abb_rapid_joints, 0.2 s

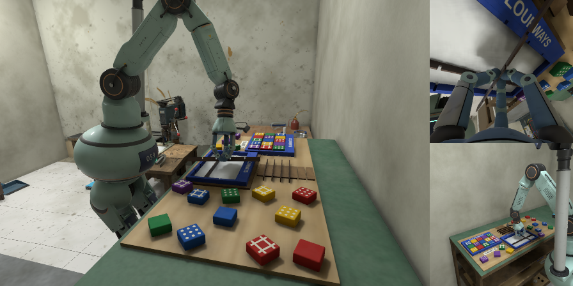R joints -6 31 121 -46 30 135, 394 -42 52, 1 -35 -94, 5 -94 35, 0, tips 0 -10 145, 3 3 144, -7 3 144. Torso joints 284. Base. Camera 597 -852 366, -27 92 -29, 96 26 -5
MoveAbsJ [-6.2,31.2,121.4,-45.8,30.0,135.2], vmax, fine, tool0;
g_MoveTo 0.0;
Set_thumb [0.0,-10.0,145.0];
Set_index [3.3,2.7,144.2];
Set_middle [-6.6,3.5,144.2];
Set_torso [283.9];
Set_base [0.0,0.0,0.0];

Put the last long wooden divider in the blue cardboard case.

MoveAbsJ [-1.7,29.2,121.9,-31.4,25.1,118.1], vmax, fine, tool0;
g_MoveTo 24.5;
Set_thumb [0.0,12.1,129.9];
Set_index [-22.4,-13.3,120.6];
Set_middle [19.7,-11.2,121.6];
Set_base [-0.1,0.1,0.0];
